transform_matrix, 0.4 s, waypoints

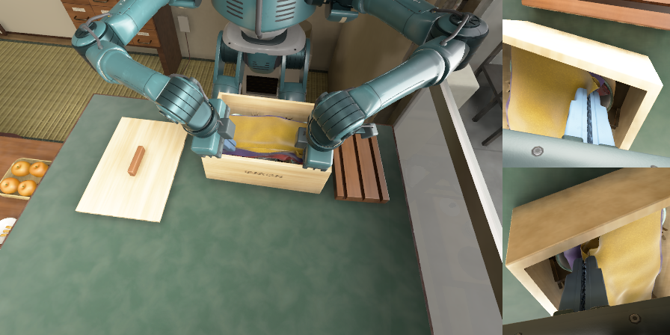R 462 -28 829, -28 31 -91, -95 3 30, 2. L 463 154 829, -30 -4 -95, 95 -2 -30, 2. Base. Camera 828 56 1342, -52 -5 -85, -12 99 2
right matrix: -0.122 -0.954 -0.276 0.462 -0.949 0.031 0.313 -0.028 -0.290 0.300 -0.909 0.829; gripper: 0.002
left matrix: 0.011 0.954 -0.299 0.463 0.999 -0.024 -0.041 0.154 -0.046 -0.299 -0.953 0.829; gripper: 0.002
base: 0.000 0.000 0.000

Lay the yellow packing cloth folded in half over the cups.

right matrix: -0.122 -0.953 -0.276 0.462 -0.950 0.031 0.312 -0.028 -0.289 0.300 -0.909 0.829; gripper: 0.017
left matrix: 0.011 0.954 -0.300 0.463 0.999 -0.024 -0.040 0.154 -0.046 -0.299 -0.953 0.829; gripper: 0.017
